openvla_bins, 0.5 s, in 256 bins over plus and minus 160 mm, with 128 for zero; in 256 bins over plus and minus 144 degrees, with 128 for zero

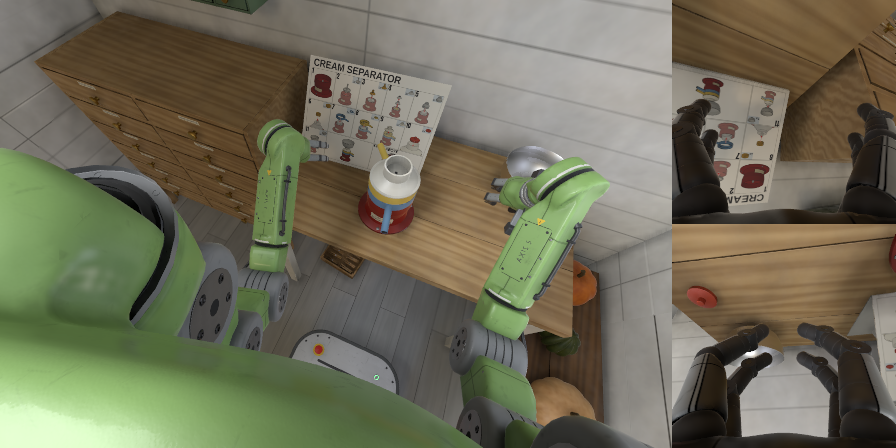R 423 -61 675, 23 -2 97, -89 -41 20, 29, tips 18 -23 147, 18 22 147, -18 22 147, -18 -22 146. L -112 -212 804, 0 -19 98, -100 0 0, 126, tips 19 83 141, 18 -83 141, -18 -83 141, -18 83 141. Base. Camera 735, 0 -48 -88

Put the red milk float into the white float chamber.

213 161 155 126 132 137 61 128 128 128 128 128 128 128 128 128 128 128 128 128 128 128 128 128 128 255 128 128 128 128 128 128 128 128 128 128 128 128 128 128 128
